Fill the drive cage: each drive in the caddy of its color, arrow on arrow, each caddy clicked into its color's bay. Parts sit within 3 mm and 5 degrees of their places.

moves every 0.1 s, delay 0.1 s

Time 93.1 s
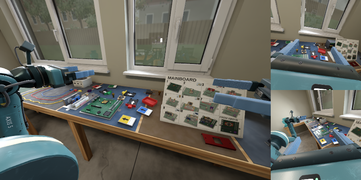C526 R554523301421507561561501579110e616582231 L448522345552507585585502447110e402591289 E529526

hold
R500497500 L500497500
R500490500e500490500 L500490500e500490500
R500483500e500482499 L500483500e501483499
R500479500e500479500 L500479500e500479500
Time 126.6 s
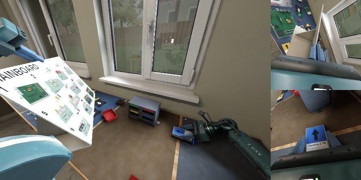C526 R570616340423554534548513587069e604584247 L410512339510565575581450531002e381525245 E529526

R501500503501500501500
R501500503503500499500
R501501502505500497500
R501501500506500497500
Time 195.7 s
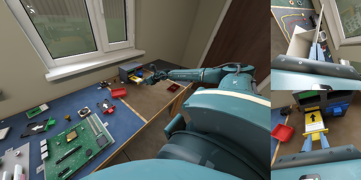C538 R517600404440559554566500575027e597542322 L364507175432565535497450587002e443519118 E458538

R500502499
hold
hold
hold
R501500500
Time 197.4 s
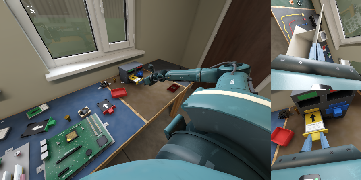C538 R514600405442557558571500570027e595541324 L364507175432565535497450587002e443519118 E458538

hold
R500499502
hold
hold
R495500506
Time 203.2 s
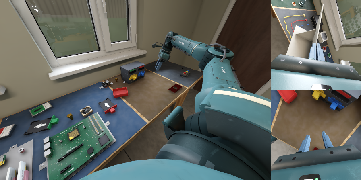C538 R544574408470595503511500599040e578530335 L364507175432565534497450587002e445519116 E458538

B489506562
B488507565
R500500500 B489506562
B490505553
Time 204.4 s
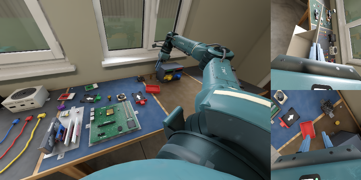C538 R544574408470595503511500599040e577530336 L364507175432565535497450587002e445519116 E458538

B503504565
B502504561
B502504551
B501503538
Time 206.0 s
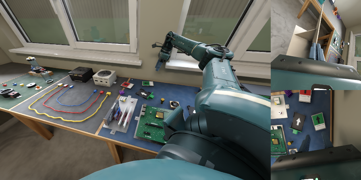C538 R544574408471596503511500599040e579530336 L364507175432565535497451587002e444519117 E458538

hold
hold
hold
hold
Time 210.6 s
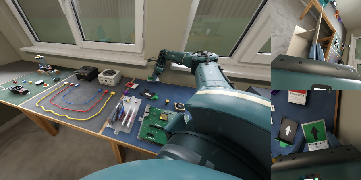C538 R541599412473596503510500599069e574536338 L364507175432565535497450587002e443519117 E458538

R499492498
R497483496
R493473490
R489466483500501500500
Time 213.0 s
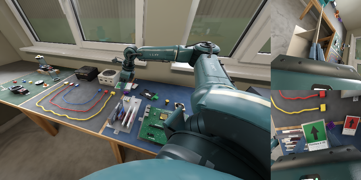C538 R484586365474596505519500598069e569528339 L364507175432565535497450587002e443519117 E458538

R500509502
R501503500
hold
hold
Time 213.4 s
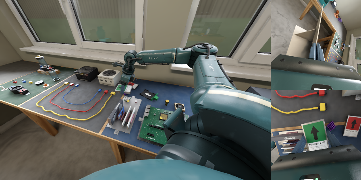C538 R484589365474596505519500598069e569529339 L364507175432565535497450587002e443520117 E458538

B500500499
B500503490
B499509473
R500499500500501500500 B499515456
B499519445
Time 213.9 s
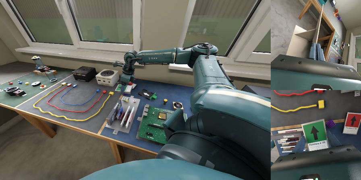C538 R484589365474596505519500598069e571529337 L364507175432565534497451587002e440520118 E458538

B500520441
R500499500 B500518444
B500515455
B499509471
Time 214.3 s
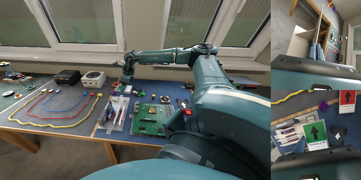C538 R484589366474596506520500598069e570529338 L364507175432565535497450587002e441520118 E458538

B500503487
B504499487
B511498473
B518497455
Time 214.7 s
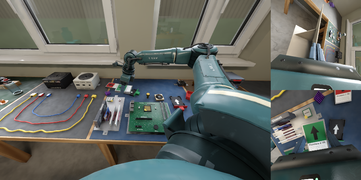C538 R484589366474596506520499598069e570528340 L364507175432565535497450587002e441520119 E458538

B522496444
B522495440
B520496445
B516497457
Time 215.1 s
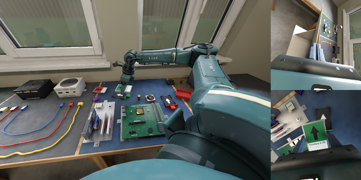C538 R484589365474596505520500598069e571528339 L364507175432565534497451587002e440519119 E458538

B510499474
hold
hold
hold
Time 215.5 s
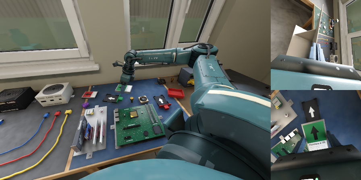C538 R484589365474596505520500598069e569528339 L364507175432565534497451587002e443520117 E458538

hold
hold
hold
R499504500
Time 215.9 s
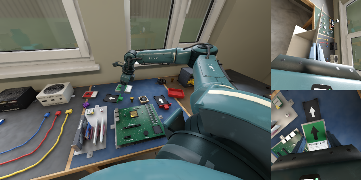C538 R484589365474596506520500598069e569528339 L364507175432565535497450587002e443520117 E458538

R498509500
R498516500
R497520500
R497518500500499500500
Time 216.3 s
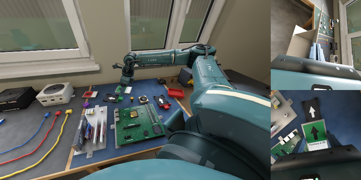C538 R483594366474596506520500598069e567530340 L364507175432565535497450587002e443520117 E458538

R498512500
R499505500
hold
hold
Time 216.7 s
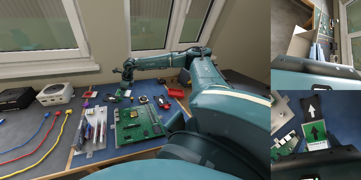C538 R482599366474596505519500598069e566531341 L364507175432565535497450587002e443520117 E458538

R494500500498500499500
R487502501497500498500
R478505503496501496500
R471507504495501494500
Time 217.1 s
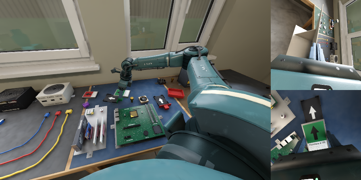C538 R478600366476597502519502598069e558531343 L364507175432565535497450587002e443520117 E458538

R467507504494500493500
R468508504494501493500
R473509504494501494500
R479510503495501495500
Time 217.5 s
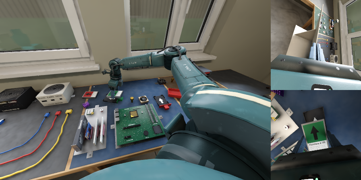C538 R464604368487599493521509597069e537533345 L364507175432565535497450587002e443520117 E458538

R487509502497500497500
R493506501498500498500
R497502501
hold
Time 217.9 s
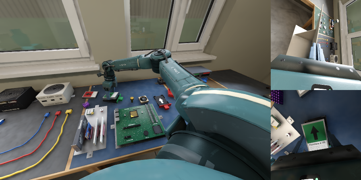C538 R459607369491599488522513597069e529535344 L364507175432565535497450587002e443520117 E458538

hold
hold
R501501500
R501503500
R501505501
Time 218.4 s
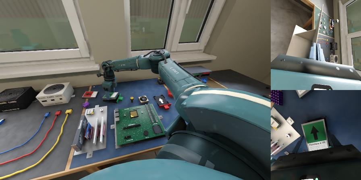C538 R459608369491599488522513597069e529536344 L364507175432565535497450587002e443520117 E458538

R500505501
R500504500
R500505499500499499500
R500499500500500499500
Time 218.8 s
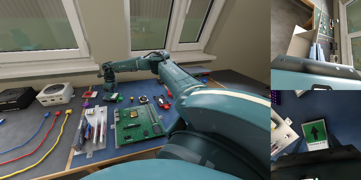C538 R459609369491599489522513597069e529536344 L364507175432565535497450587002e443520118 E458538

hold
R500499500499500500500
hold
hold
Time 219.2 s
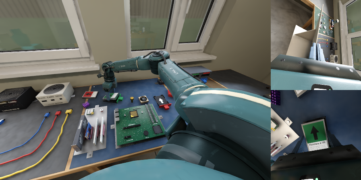C538 R459609369491599489522513597069e529536344 L364507175432565535497450587002e443520117 E458538

hold
R498499500
R496498500
R496499500501499503500
R497501501501500506500
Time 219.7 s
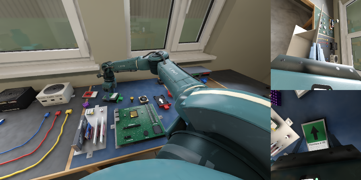C538 R458609369491599489522513597069e529536344 L364507175432565535497450587002e443520117 E458538

R499503501501500509500
R499503501502500510500
R500503501502500510500
R500502501501500509500
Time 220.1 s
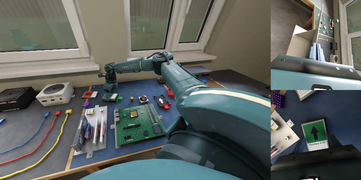C538 R457610370478597492520513597069e536538345 L364507175432565535497450587002e443520117 E458538

R500501503
R501500504501500501500
R501501503503500500500
R501501502506500500500
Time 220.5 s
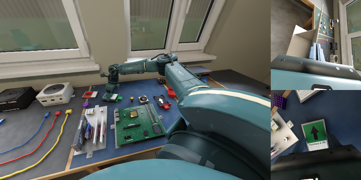C538 R457611371472596493519512597069e539539345 L364507175432565535497450587002e443520117 E458538

R500501501507500499500
R500501501506500499500
R500502500505500499500
R500502500504500499500
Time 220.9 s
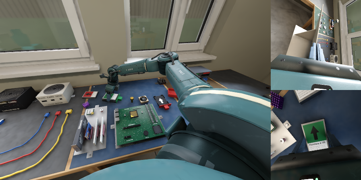C538 R458612371473596502519503598069e539537345 L364507175432565535497450587002e443520117 E458538

R500501500
hold
hold
R500501500500500500511
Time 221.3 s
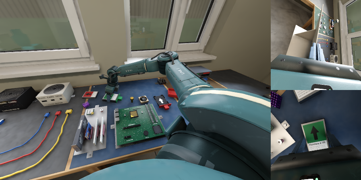C538 R457613371474596505519500598069e539537345 L364507175432565535497450587002e443520117 E458538

hold
hold
R501500500
R501499500
R500495500
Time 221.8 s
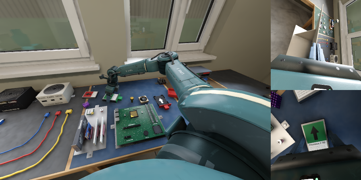C538 R458613372474596505519500598080e539537345 L364507175432565535497450587002e443520117 E458538

R501491500
R504483499501500502500
R507477499501500504464
R514476498501500508500
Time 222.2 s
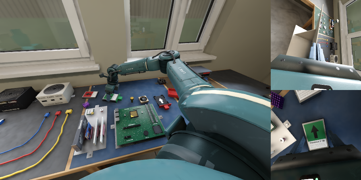C538 R459607371472596506519500598079e544535345 L364507175432565535497450587002e443520117 E458538

R520480496502500511500
R526488495502500513500
R527496495502500514500
R525505495502500513500
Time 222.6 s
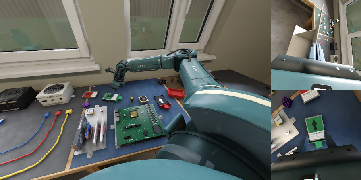C538 R468600370456590508519500598044e564536342 L364507175432565535497450587002e443520117 E458538

R521511496502500511500
R515512497501500508500
R509509498501500505500
R504505499
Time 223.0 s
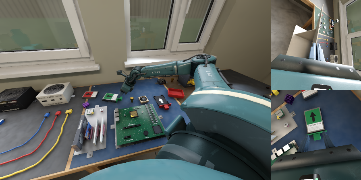C538 R476604368443582511519500598044e575539338 L364507175432565535497450587002e443520117 E458538

R501502500500500501500
hold
hold
R499503500500500500497
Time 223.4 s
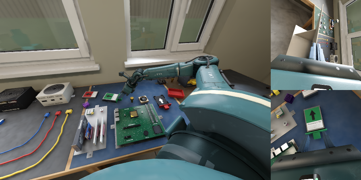C538 R477605368442581511519500598044e576539337 L364507175432565535497450587002e443520117 E458538

R498507500
R497512501e493500504
R496515502e492501504
R496513501e492501504
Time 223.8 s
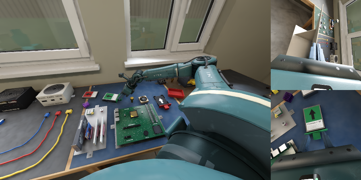C538 R476609368442581511519500598041e573540339 L364507175432565535497450587002e443520117 E458538

R498509500499499499500
R499503501
R500501500500500500500
hold
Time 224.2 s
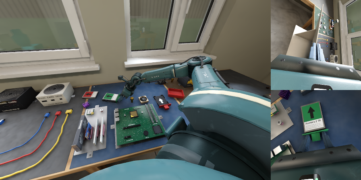C538 R475612368443581510518500598041e572540339 L364507175432565535497450587002e443520117 E458538

hold
hold
R500500500500500500460
hold
hold
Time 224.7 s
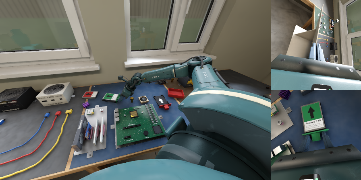C538 R475612368443581511519500598036e572540339 L364507175432565535497450587002e443520117 E458538

hold
hold
hold
R500497500
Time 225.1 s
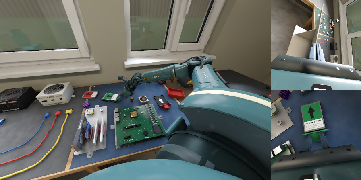C538 R475612368443581511519500598027e572540339 L364507175432565535497450587002e443520117 E458538

R500491500
R500481500
R500471500
R500470500
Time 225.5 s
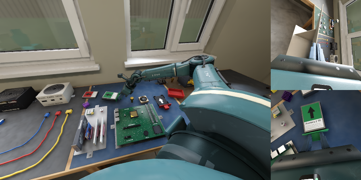C538 R475605368443582511519500598027e574538338 L364507175432565535497450587002e443520117 E458538

R500477501
R500487501
R500495500
hold
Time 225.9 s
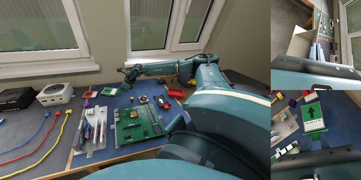C538 R475599368443582510519500598027e575537338 L364507175432565535497450587002e443520117 E458538

hold
hold
Re502506500
Re504511499
R500499500500500501500e503514498 Le499502500
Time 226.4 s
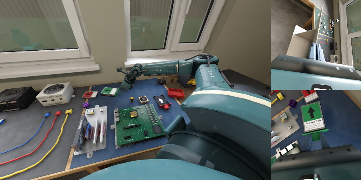C538 R475598368443582510518500598027e575539338 L364507175432565535497450587002e443519117 E458538

Re503515498 Le499500500
Re502515498
Re501516498
Re501515498
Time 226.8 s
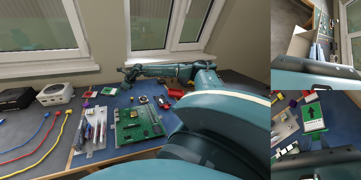C538 R475598368443582510518500598027e576546337 L364507175432565535497450587002e443520117 E458538

R500499500500500502500e502515497
Re502514497
Re501514497
Re500516497
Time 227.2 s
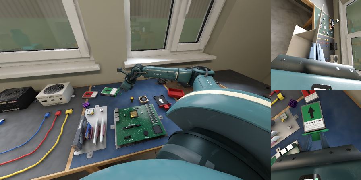C538 R475599368442581510518501598027e576553336 L364507175432565535497450587002e443520117 E458538

R500498500e498517497
R500498501501501501500e498519496
Re497519496
Re496519496
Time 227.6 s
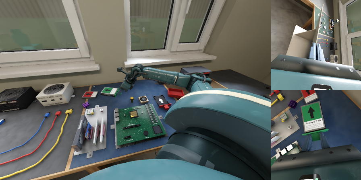C538 R475599368443581511519500598027e575561334 L364507175432565535497450587002e443520117 E458538

R500498500e494522495
Re493525493
Re491525493
R500498501e489526492
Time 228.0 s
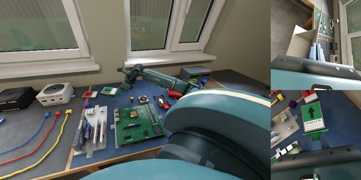C538 R475598368443581511519500598027e572571332 L364507175432565535497450587002e443520117 E458538

Re486528491
R501499501e484528490
Re488519492
hold
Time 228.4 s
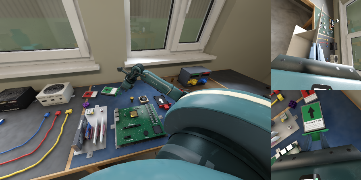C538 R475598368443581510518500598027e567582328 L364507175432565535497450587002e443520117 E458538

hold
hold
hold
R504496496500503501500
R510493491500506502500
